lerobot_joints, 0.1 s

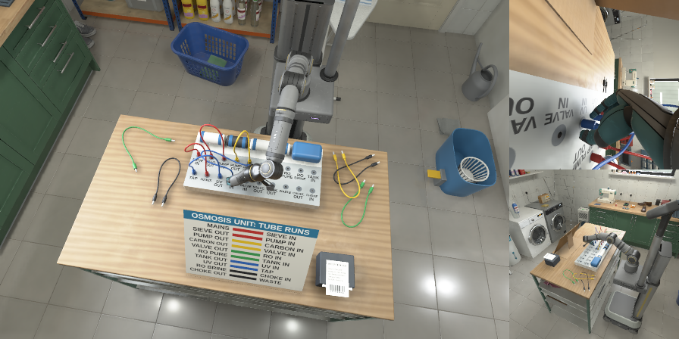R joints 6 55 0 62 -54 71 59, 560 -200 61, -48 -34 -81, 57 -82 0, 14, tips 12 20 105, 13 59 106, 6 36 59. Torso joints 564. Base. Camera 1078 -64 1191, -45 -5 -89, -14 99 2
{"j1.pos": 6.0, "j2.pos": 54.5, "j3.pos": -0.3, "j4.pos": 62.1, "j5.pos": -53.6, "j6.pos": 71.0, "j7.pos": 59.1, "grip.pos": 18, "thumb_x.pos": 11.9, "thumb_y.pos": 20.5, "thumb_z.pos": 104.5, "index_x.pos": 12.7, "index_y.pos": 58.7, "index_z.pos": 105.5, "middle_x.pos": 5.5, "middle_y.pos": 35.9, "middle_z.pos": 59.3, "t1.pos": 563.9, "forward.pos": 0.0, "left.pos": 0.0, "turn_left.pos": 0.0}

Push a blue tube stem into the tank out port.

{"j1.pos": 5.4, "j2.pos": 54.1, "j3.pos": 0.1, "j4.pos": 59.0, "j5.pos": -52.8, "j6.pos": 73.8, "j7.pos": 56.6, "grip.pos": 17, "thumb_x.pos": 12.2, "thumb_y.pos": 20.7, "thumb_z.pos": 104.6, "index_x.pos": 12.3, "index_y.pos": 57.6, "index_z.pos": 105.1, "middle_x.pos": 5.5, "middle_y.pos": 35.9, "middle_z.pos": 61.3, "t1.pos": 563.9, "forward.pos": 0.0, "left.pos": 0.0, "turn_left.pos": 0.0}
